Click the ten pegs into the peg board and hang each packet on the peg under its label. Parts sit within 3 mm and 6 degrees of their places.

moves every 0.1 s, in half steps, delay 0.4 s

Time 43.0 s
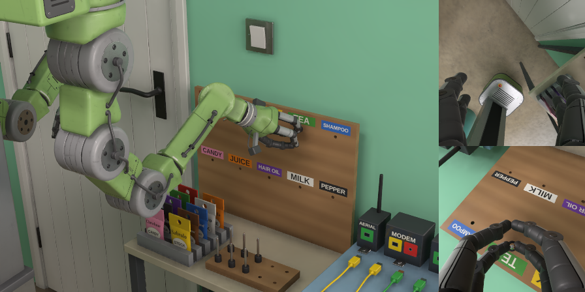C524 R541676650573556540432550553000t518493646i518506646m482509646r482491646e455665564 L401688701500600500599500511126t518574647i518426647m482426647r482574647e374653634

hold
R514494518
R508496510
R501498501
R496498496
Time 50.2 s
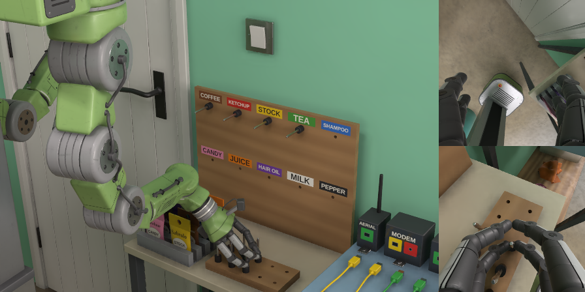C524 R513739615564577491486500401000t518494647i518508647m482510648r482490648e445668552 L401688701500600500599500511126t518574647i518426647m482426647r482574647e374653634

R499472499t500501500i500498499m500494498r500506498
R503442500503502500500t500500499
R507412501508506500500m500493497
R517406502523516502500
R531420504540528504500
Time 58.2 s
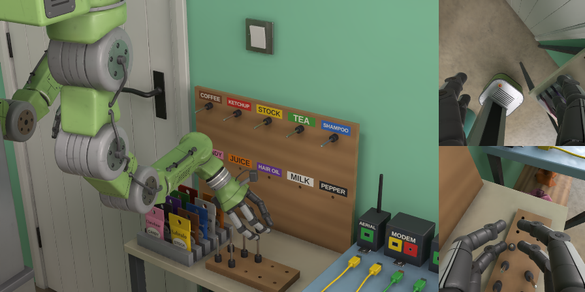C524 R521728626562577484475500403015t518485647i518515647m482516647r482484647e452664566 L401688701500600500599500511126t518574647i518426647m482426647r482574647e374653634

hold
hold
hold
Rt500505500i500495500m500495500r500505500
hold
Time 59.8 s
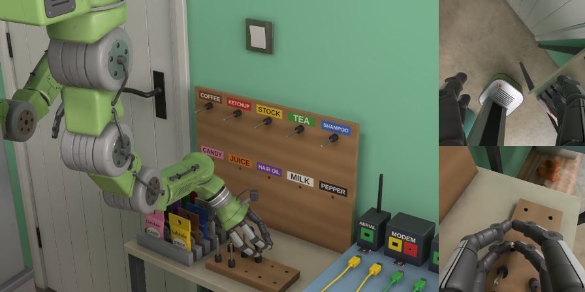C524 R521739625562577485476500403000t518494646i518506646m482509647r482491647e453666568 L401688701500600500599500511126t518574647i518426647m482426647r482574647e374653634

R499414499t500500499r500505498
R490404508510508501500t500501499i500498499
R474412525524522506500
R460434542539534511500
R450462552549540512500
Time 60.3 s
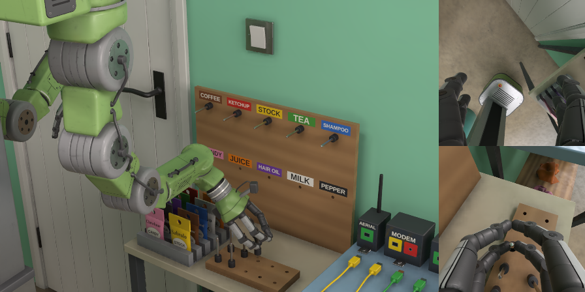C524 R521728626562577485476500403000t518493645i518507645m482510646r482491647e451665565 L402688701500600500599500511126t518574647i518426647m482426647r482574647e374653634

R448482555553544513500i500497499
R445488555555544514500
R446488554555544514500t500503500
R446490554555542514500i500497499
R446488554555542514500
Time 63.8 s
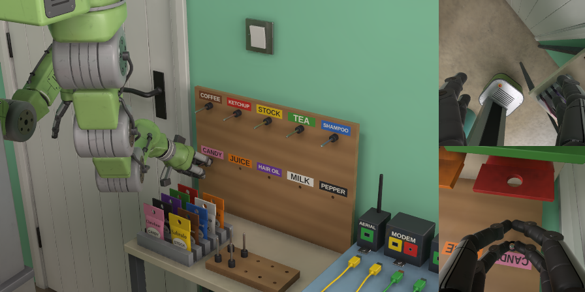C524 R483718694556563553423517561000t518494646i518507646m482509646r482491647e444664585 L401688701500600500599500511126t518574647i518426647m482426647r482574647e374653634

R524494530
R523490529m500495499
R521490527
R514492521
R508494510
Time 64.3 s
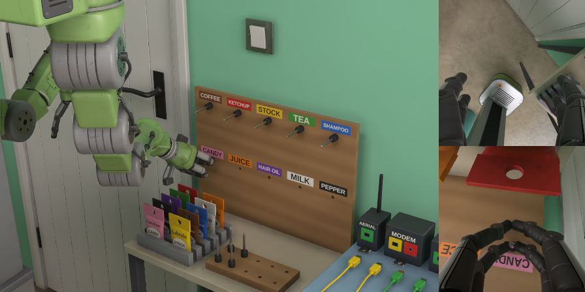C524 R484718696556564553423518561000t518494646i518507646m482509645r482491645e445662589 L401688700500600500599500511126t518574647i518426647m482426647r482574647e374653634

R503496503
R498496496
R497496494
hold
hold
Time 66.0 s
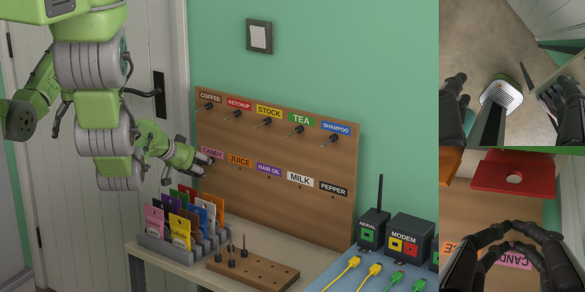C524 R481717693556563554422517561000t518493646i518507646m482509646r482491646e444665582 L401688701500600500599500511126t518574647i518426647m482426647r482574647e374653634

R530496430450458484500
R533500433447456484500r500499500
R535500434447456484500
R533500433447456484500
R532500435448456483500
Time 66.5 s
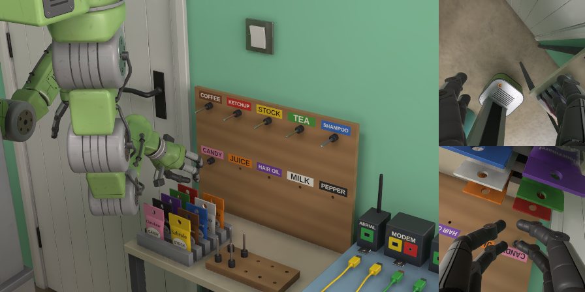C524 R478712674550572548414536535015t518484647i518515647m482515647r482485646e444668567 L401688701500600500599500511126t518574647i518426647m482426647r482574647e374653634

R531500433447456481500
R533502433445456483500
R532502435447456484500
R532502435447456484500
R532500435448456483500
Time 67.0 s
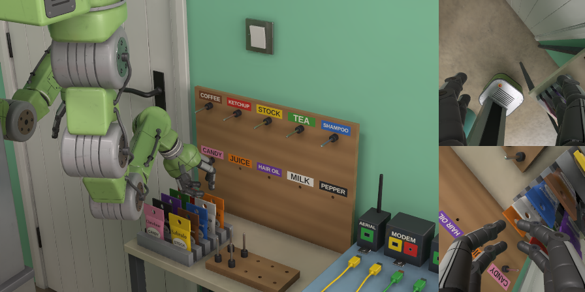C524 R486713659545583533416552486015t518484647i518515647m482516647r482485646e445667562 L401688701500600500599500511126t518574647i518426647m482426647r482574647e374653634

R532500435448456483500
R529502435447456484500
R529502435445456483500
R529504435448456483500
R529510435448456483500
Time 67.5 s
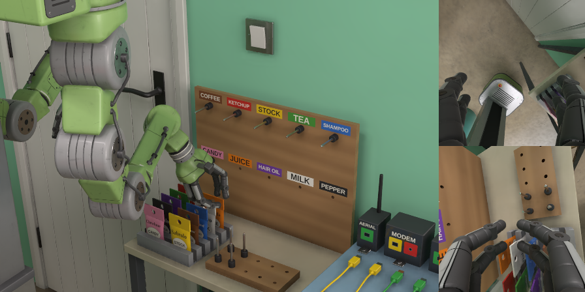C524 R494713642549586512439543434015t518484647i518515647m482516647r482485646e446665560 L401688701500600500599500511126t518574647i518426647m482426647r482574647e374653634

R527520438451460485500
R518534457467472489500
R509542478484486494500
R502532491494496497500
hold
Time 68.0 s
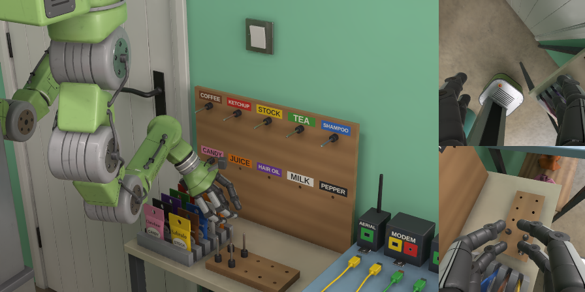C524 R503715623561579493479507402015t518484647i518515647m482516647r482485646e445664553 L401688701500600500599500511126t518574647i518426647m482426647r482574647e374653634

hold
hold
R500518500
R500540500
R500558500
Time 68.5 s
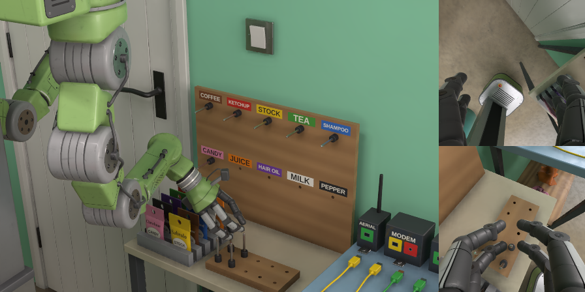C524 R504722621564576491486500401015t518484647i518515647m482516647r482485646e444665552 L402688701500600500599500511126t518574647i518426647m482426647r482574647e374653634

R500564500
R500560500
R500548497
R500526497
R500510497
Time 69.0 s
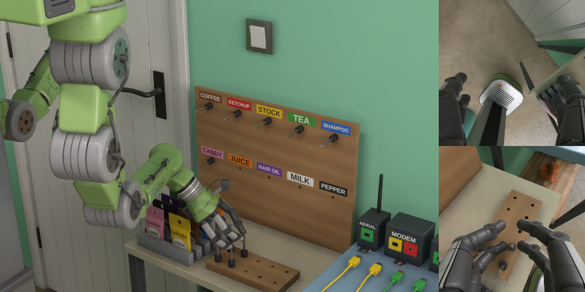C524 R504730621564576490485500401015t518484647i518515647m482516647r482485646e445666553 L401688701500600500599500511126t518574647i518426647m482426647r482574647e374653634

hold
hold
R499498499t500503500i500497500m500497500r500502500
Rt500505500i500495500m500495500r500505500
Rt500505500i500495500m500495500
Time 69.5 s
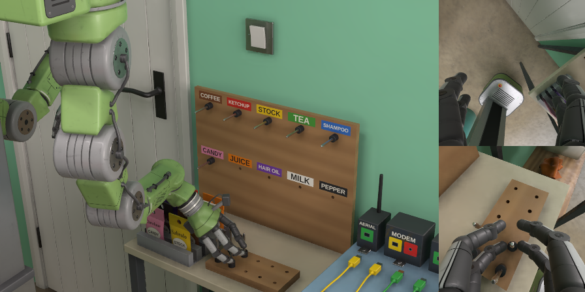C524 R504739621564576491486500401015t518484647i518515647m482516647r482485646e445668555 L401688701500600500599500511126t518574647i518426647m482426647r482574647e374653634

Rt500505500i500494500m500494500r500505500
Rt500505500i500494500m500494500r500505500
Rt500505500i500494500m500494500r500505500
Rt500501499i500498499m500497499r500502499
Rt500504498i500494497m500492496r500507497
Rt500508495i500488493m500486492r500514493
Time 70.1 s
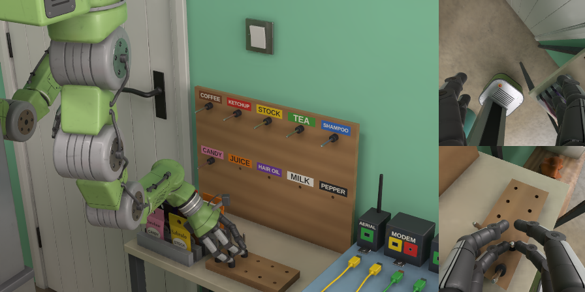C524 R504739621564577491486500401003t518490647i518509647m482510647r482489647e445668555 L401688701500600500599500511126t518574647i518426647m482426647r482574647e374653634

Rt500513494i500482490m500480489r500520490
R500496497t500505497i500491496m500490495r500511495
R500478497t500500499i500498499m500496498r500505498
R499456499i500499499
R500422500
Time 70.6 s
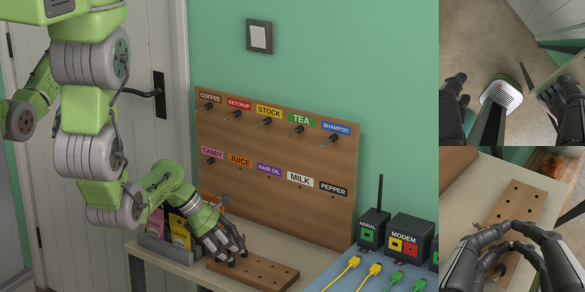C524 R504739621564577491486500401000t518494646i518505646m482507646r482490647e445668555 L401688701500600500599500511126t518574647i518426647m482426647r482574647e374653634

R500400503504504501500m500495498
R497406519522518506500i500498499
R492430536539534511500
R490460544549542515500
R488482549552546517500t500502500i500497499
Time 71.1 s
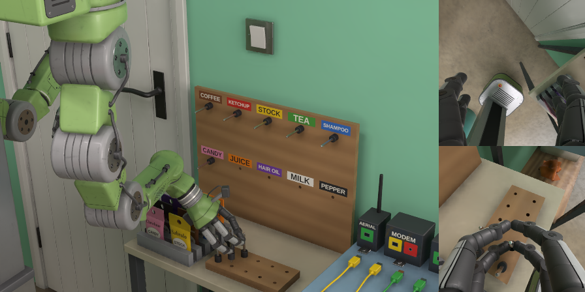C524 R504728621564577491486501401000t518493645i518506645m482509646r482490647e445666553 L401688701500600500599500511126t518574647i518426647m482426647r482574647e374653634

R488492549555546517500
R488492549555546517500
R488494546555546517500
R488494546555546517500
R487494547555546517500
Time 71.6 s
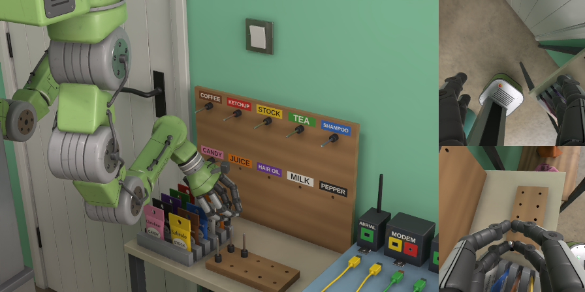C524 R502715632553585502454531417000t518493646i518506645m482509646r482490647e446665556 L401688701500600500599500511126t518574647i518426647m482426647r482574647e374653634

R487494547555546517500
R487494547556548516500
R485494546558548517500
R485496546556546518500
R487494547555546517500
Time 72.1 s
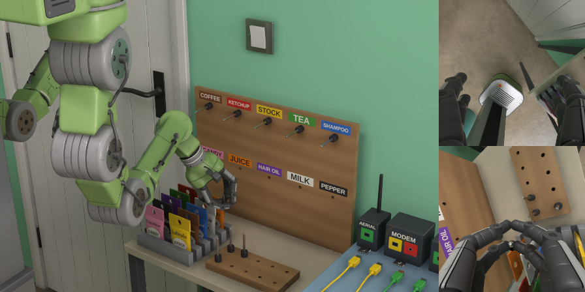C524 R498714645546586524423552463000t518493646i518506646m482509646r482490647e446667557 L401688701500600500599500511126t518574647i518426647m482426647r482574647e374653634

R485496549556546516500
R487498550556546516500
R496506558553542516500
R509516568546538515500
R520524561529526510500
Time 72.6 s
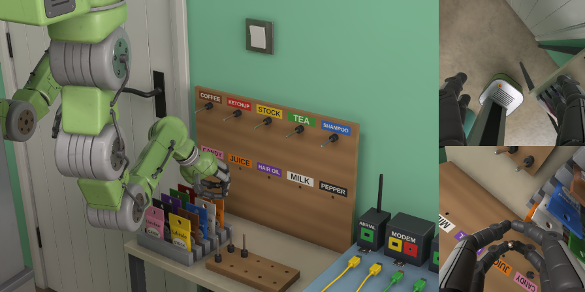C524 R495713658549576543413543523000t518493646i518506646m482509646r482490647e445670556 L401688701500600500599500511126t518574647i518426647m482426647r482574647e374653634

R525526547514512505500
R518516525
R509506505
hold
hold
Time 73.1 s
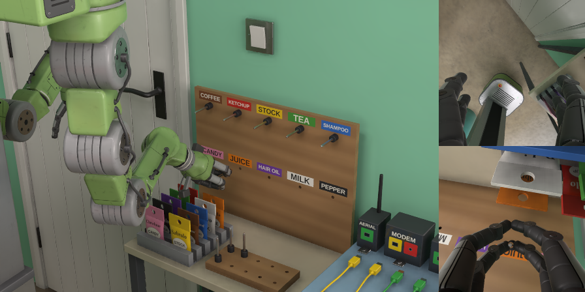C524 R497716674556564553422518560000t518493646i518506646m482509646r482490647e447670566 L401688701500600500599500511126t518574647i518426647m482426647r482574647e374653634

hold
hold
R506498505
R510498509
R512496511
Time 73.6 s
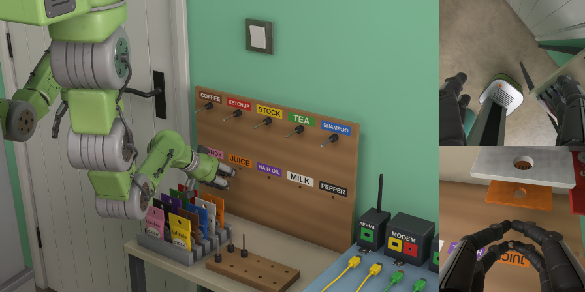C524 R499717676556563554422517561000t518493646i518506646m482509646r482490647e447670567 L401688701500600500599500511126t518574647i518426647m482426647r482574647e374653634

R509498508
R506498508
R508498510
R509498511
R511498512
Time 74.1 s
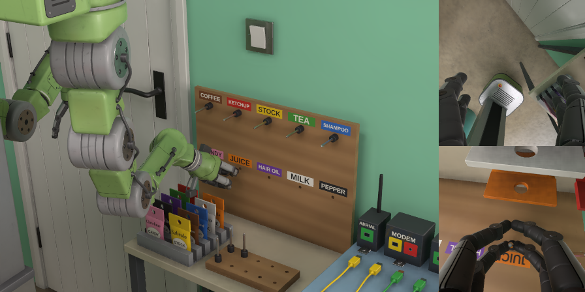C524 R500717678556563553422517561000t518493646i518506646m482509646r482490647e448669569 L401688701500600500599500511126t518574647i518426647m482426647r482574647e374653634

R512498516
R517496520
R520494526
R524492530
R521492527r500505499
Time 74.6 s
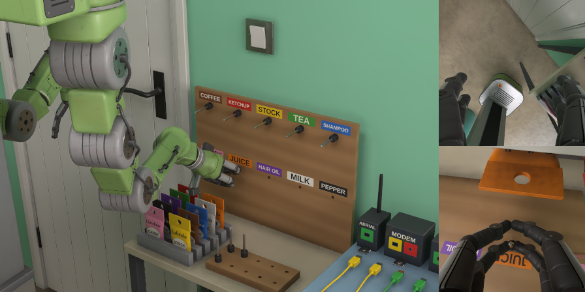C524 R502717680556563553422518561000t518493646i518506646m482508646r482490646e449668572 L401688701500600500599500511126t518574647i518426647m482426647r482574647e374653634

hold
R514492518
R508494510
R501496501
R497496494
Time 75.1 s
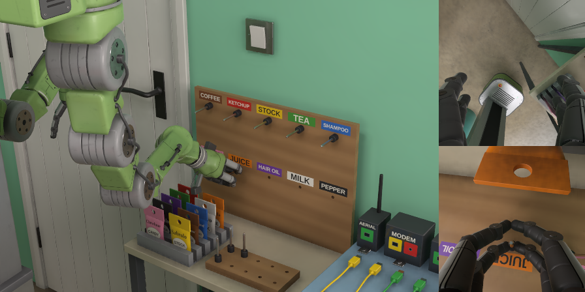C524 R503718682556564553423518561000t518493646i518506646m482508645r482490645e450667576 L401688700501600500599499511126t518574647i518426647m482426647r482574647e374653634

R497496494
hold
hold
R485498478t500501499i500498499m500496498r500504498
R471494458t500497500i500502500m500500499r500500499
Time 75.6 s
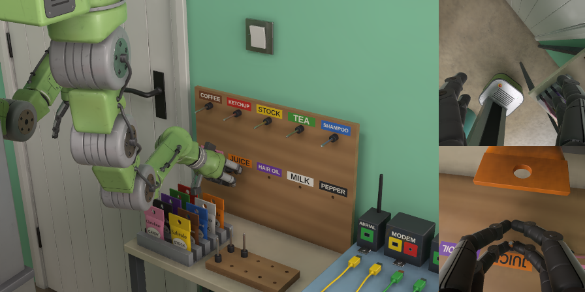C524 R503718681556563553422517561000t518493646i518506646m482508646r482490646e450668573 L402688701500600500599500511126t518574647i518426647m482426647r482574647e374653635

R456480433493496499500t500493501i500507501m500506500r500496500
R455464422487488496500t500492501i500509501m500507501r500494501
R477470430470476492500m500507501r500494501
R504492445454464488500
R521504459445456486500m500502500
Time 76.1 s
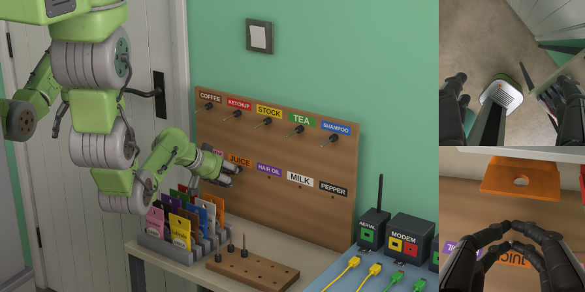C524 R499717676556564553422518560000t518491646i518507646m482509646r482491646e447670565 L401688701500600500599500511126t518574647i518426647m482426647r482574647e374653634

R524510462444454487500
R522510461444456487500
R522508458443456486500
R520508456443454486500
R521506459445454486500
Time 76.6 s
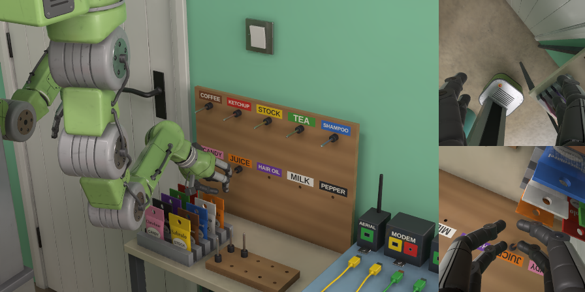C524 R497714661548575544413540528015t518484647i518515647m482516647r482485647e447669559 L401688701500600500599500511126t518574647i518426647m482426647r482574647e374653634

R521508459445456486500
R521508459444456484500
R519510461443456486500
R519510461443456486500
R519510461445456486500
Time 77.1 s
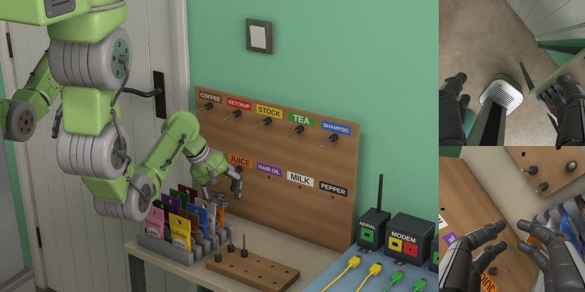C524 R502716650545587523419550470015t518484647i518515647m482516647r482484647e449666564 L401688701500600500599500511126t518574647i518426647m482426647r482574647e374653634

R519510461445454486500
R519510458445454486500e501488511
R518510459447458487500
R515508468457466488500
R510508477467474492500
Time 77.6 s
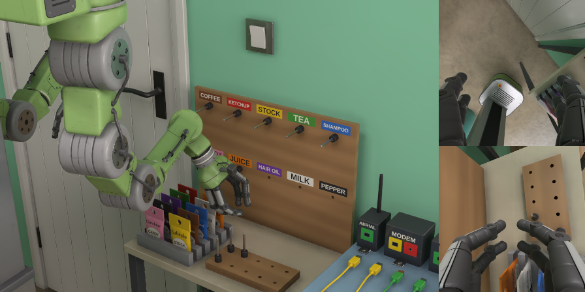C524 R508719640552586499446531422015t518484647i518515647m482516646r482484647e450664568 L401688701500600500599500511126t518574647i518426647m482426647r482574647e374653634

R505502486483486495500
R501500493
hold
R499500499500500500500
R500502497
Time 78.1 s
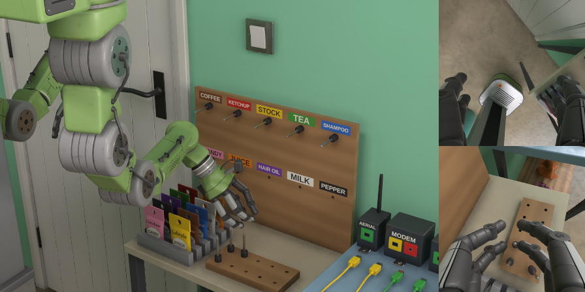C524 R512721632562577485475501403015t518484647i518515647m482516646r482484647e450663568 L401688701500600500599500511126t518574647i518426647m482426647r482574647e374653634

R501520499
R501540499
R501556499
R500562497
R500558497
R499548499
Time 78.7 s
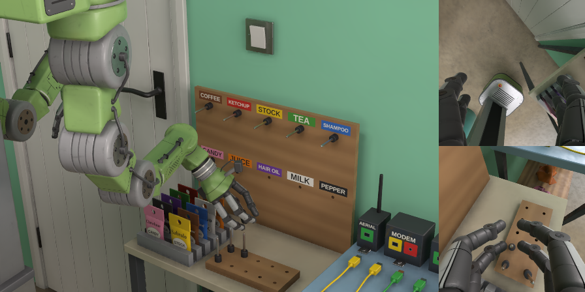C524 R512723632562577484476500403015t518484647i518515647m482516646r482484647e450663569 L401688701500600500599500511126t518574647i518426647m482426647r482574647e374653634

R500528500
hold
R500500497
hold
Rt500503500i500497500m500497500r500503500
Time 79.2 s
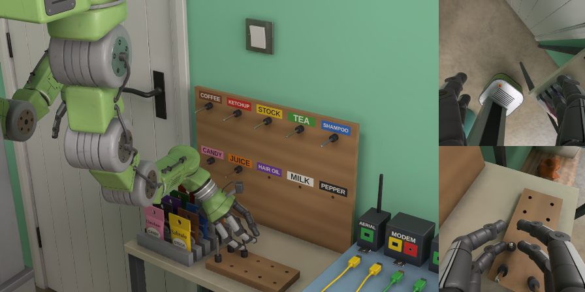C524 R512738632562576484476500403015t518484647i518515647m482516646r482484647e451664572 L401688701500600500599500511126t518574647i518426647m482426647r482574647e374653634

Rt500505500i500495500m500495500r500505500
Rt500505500r500505500
Rt500505500i500495500m500495500r500505500
Rt500505500i500495500m500495500r500505500
Rt500505500i500495500m500495500r500505500
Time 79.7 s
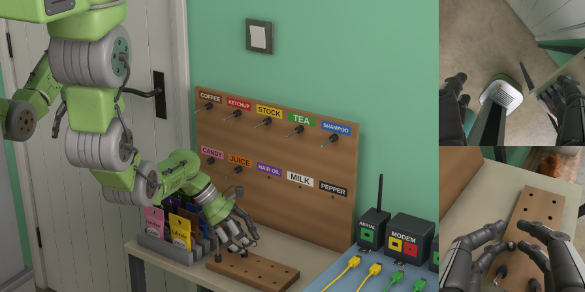C524 R512739632562577484476500403013t518486647i518514647m482515647r482485647e451665572 L401688701500600500599500511126t518574647i518426647m482426647r482574647e374653634

Rt500505500i500495500m500499500r500501500
Rt500502498i500496498m500495497r500506497
Rt500506496i500489494m500488494r500513494
Rt500502498i500496497m500494497r500506497
R500496500t500502499m500495498
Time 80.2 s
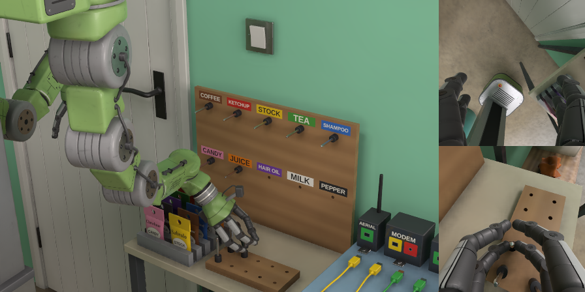C524 R512739632562577484476500403000t518493647i518508647m482510647r482490647e451665572 L401688701500600500599500511126t518574647i518426647m482426647r482574647e374653634

R499480499
R499460499
R500432500507504501500
R502416504516510501500
R502434513531522501500
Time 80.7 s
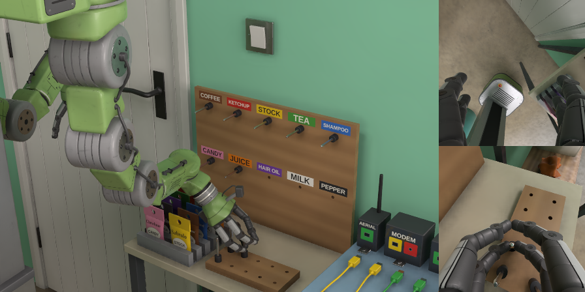C524 R512738632562577484476500403000t518494646i518507646m482509646r482491647e451664572 L401688701500600500599500511126t518574647i518426647m482426647r482574647e374653634

R502468518545532503500
R504488522555538504500
R501492523557538503500
R501492523557538503500
R501492523558538504500
